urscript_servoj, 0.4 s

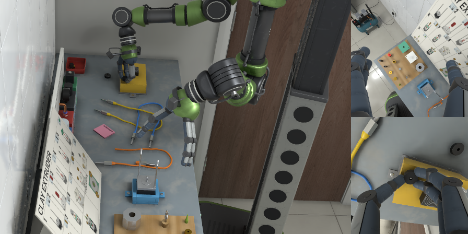R joints -7 20 59 31 -99 57, 531 -113 64, 3 -4 -100, 64 -77 5, 12, tips 0 -15 144, 12 16 145, -12 12 145. L joints 80 -6 136 49 -102 86, 249 584 364, 23 51 -83, 91 -42 0, 126, tips 0 75 145, 12 -74 147, -12 -74 147. Torso joints 844. Base. Camera 91 1661 1281, 10 -79 -60, -97 -21 12
servoj([-0.1277, 0.3448, 1.0272, 0.5382, -1.7289, 0.9954]) # right
rq_move(230) # right
set_thumb([0.000, -0.015, 0.144]) # right
set_index([0.012, 0.016, 0.145]) # right
set_middle([-0.012, 0.012, 0.145]) # right
servoj([1.3956, -0.1104, 2.3778, 0.8470, -1.7889, 1.4945]) # left
rq_move(0) # left
set_thumb([0.000, 0.075, 0.145]) # left
set_index([0.012, -0.074, 0.147]) # left
set_middle([-0.012, -0.074, 0.147]) # left
set_torso([0.844])
set_base([0.000, 0.000, 0.0000])

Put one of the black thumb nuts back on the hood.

servoj([-0.1317, 0.1457, 1.3012, 0.6001, -1.1264, 1.9641]) # right
rq_move(255) # right
set_thumb([0.000, 0.010, 0.131]) # right
set_index([0.012, -0.012, 0.131]) # right
set_middle([-0.012, -0.007, 0.136]) # right
set_base([0.000, 0.000, 0.0001])
